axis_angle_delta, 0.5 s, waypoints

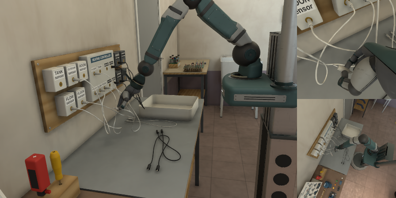R 616 174 204, 20 66 -73, 62 -66 -43, 1, tips 18 34 106, 19 56 108, 7 44 63. Base. Camera 173 1135 566, 28 -92 -28, -96 -28 -5

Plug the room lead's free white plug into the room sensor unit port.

position: 5.1 -0.8 11.0; rotation: 0.42 0.29 -0.86 34.5; gripper: 0.1; thumb: 0.0 0.6 -0.3; index: 0.1 -0.7 -0.3; middle: 0.0 0.0 0.0
base: 0.0 0.0 0.0
